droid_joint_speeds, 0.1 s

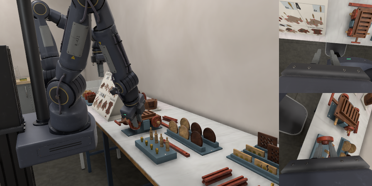R joints 37 17 15 142 48 10 167, 326 -199 128, 32 41 -85, 78 40 48, 21. L joints 68 -12 62 118 -11 65 -2, 319 262 293, 0 0 -100, -1 -100 0, 30. Torso joints 563. Base. Camera -44 -1048 440, 41 89 -20, 90 -43 -8

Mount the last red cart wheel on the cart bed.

[-0.85, 0.44, -0.47, -0.22, 1.03, 0.04, -0.02, 1.00, 0.00, -0.01, 0.00, -0.01, 0.01, 0.01, -0.01, 0.72, -0.003, 0.000, 0.000, 0.00]
